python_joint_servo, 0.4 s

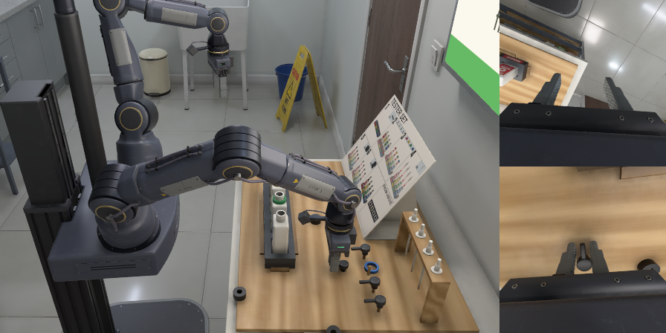R joints 10 56 11 71 -35 58 23, 588 -238 36, -1 0 -100, 11 99 0, 22. L joints -9 -8 -15 109 -22 78 12, 320 328 295, 0 0 -100, -23 97 0, 67. Torso joints 538. Base. Camera 292 -1119 907, 7 84 -53, 100 -9 0
right.servo_j([0.180, 0.980, 0.195, 1.241, -0.616, 1.007, 0.395])
right.gripper.move(0.022)
left.servo_j([-0.158, -0.144, -0.254, 1.894, -0.390, 1.369, 0.209])
left.gripper.move(0.067)
torso.move(0.538)
base.move(0.000, 0.000, 0.000)

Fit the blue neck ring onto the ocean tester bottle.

right.servo_j([0.192, 0.919, 0.272, 1.206, -0.645, 1.071, 0.094])
right.gripper.move(0.047)
